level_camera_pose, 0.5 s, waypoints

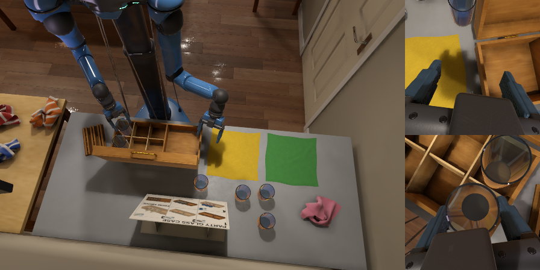R -434 1325 621, 29 87 -40, -82 1 -58, 75. L 29 1239 517, -23 82 -53, -91 1 41, 94. Base. Camera 2255, 0 92 39, 100 0 0
R391831405529587460418501442075 L507810379477582447409501541094 B500500500

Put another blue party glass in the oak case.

R391834405529587459418500442069 L507810379477582448409501541094
